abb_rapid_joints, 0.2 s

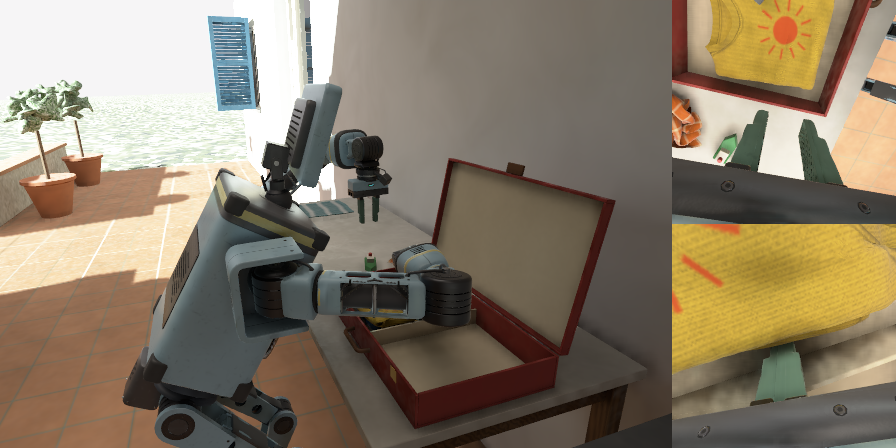R joints 122 33 -101 114 72 -78 -7, 497 -111 829, 25 1 -97, 97 2 25, 0. L joints 152 29 -89 106 121 -97 -10, 416 91 1092, 1 0 -100, -100 -1 -1, 32. Torso joints 353. Base. Camera -52 -1048 1480, 29 91 -31, 95 -31 -3
T_ROB_R: MoveAbsJ [121.8,32.8,-100.7,113.8,72.0,-78.0,-7.0], vmax, fine, tool0;
T_ROB_R: g_MoveTo 0.0;
T_ROB_L: MoveAbsJ [152.5,28.5,-89.0,105.7,120.9,-97.1,-9.7], vmax, fine, tool0;
T_ROB_L: g_MoveTo 31.8;
Set_torso [352.9];
Set_base [0.0,0.0,0.0];

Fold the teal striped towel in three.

T_ROB_R: MoveAbsJ [121.6,32.3,-100.6,112.5,72.1,-77.7,-7.8], vmax, fine, tool0;
Set_base [-0.2,0.1,0.0];
